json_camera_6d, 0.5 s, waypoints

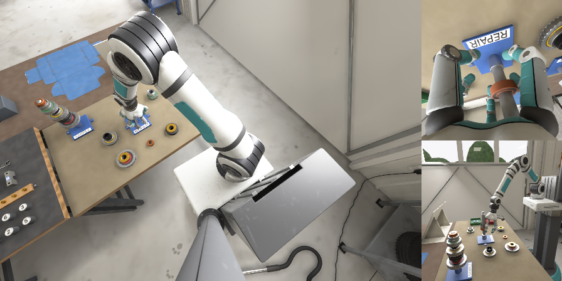R -425 -133 871, -28 21 94, -81 -58 -11, 78, tips 0 -45 146, 42 -14 147, 30 36 147, -30 38 147, -43 -14 146. Base. Camera 1644, 0 -38 -92
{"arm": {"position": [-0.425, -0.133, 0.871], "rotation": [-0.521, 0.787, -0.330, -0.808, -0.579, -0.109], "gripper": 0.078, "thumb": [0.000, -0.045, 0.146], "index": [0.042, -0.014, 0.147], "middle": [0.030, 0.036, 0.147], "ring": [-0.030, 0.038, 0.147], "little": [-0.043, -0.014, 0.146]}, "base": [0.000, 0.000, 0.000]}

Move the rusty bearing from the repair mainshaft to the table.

{"arm": {"position": [-0.426, -0.161, 0.807], "rotation": [-0.520, 0.788, -0.330, -0.803, -0.582, -0.125], "gripper": 0.063, "thumb": [0.000, -0.045, 0.146], "index": [0.042, -0.014, 0.147], "middle": [0.008, 0.036, 0.142], "ring": [-0.006, 0.037, 0.142], "little": [-0.042, -0.014, 0.147]}, "base": [0.000, 0.000, 0.001]}
